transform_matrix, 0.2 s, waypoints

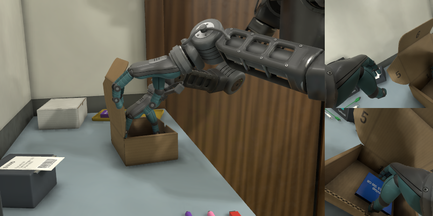R 501 35 27, 0 -1 -100, 94 35 0, 84, tips 15 -3 125, 21 97 125, 4 96 126, -13 98 121. L 482 261 183, 38 -13 -92, -92 -12 -36, 47, tips 15 -16 124, 21 -78 125, 4 -78 125, -12 -79 122. Base. Camera 366 1053 349, 6 -97 -21, -100 -6 -2
right matrix: -0.354 0.935 -0.001 0.501 0.935 0.354 -0.009 0.035 -0.008 -0.004 -1.000 0.027; gripper: 0.084; thumb: 0.015 -0.003 0.125; index: 0.021 0.097 0.125; middle: 0.004 0.096 0.126; ring: -0.013 0.098 0.121
left matrix: 0.068 -0.923 0.379 0.482 -0.984 -0.124 -0.125 0.261 0.163 -0.365 -0.917 0.183; gripper: 0.047; thumb: 0.015 -0.016 0.124; index: 0.021 -0.078 0.125; middle: 0.004 -0.078 0.125; ring: -0.012 -0.079 0.122
base: 0.000 0.000 0.000

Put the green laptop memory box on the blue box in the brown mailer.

right matrix: -0.354 0.935 -0.001 0.502 0.935 0.354 -0.009 0.034 -0.008 -0.004 -1.000 0.068; gripper: 0.077; thumb: 0.015 0.002 0.125; index: 0.021 0.090 0.125; middle: 0.004 0.090 0.126; ring: -0.013 0.091 0.121
left matrix: 0.068 -0.923 0.379 0.483 -0.984 -0.124 -0.125 0.261 0.162 -0.365 -0.917 0.183
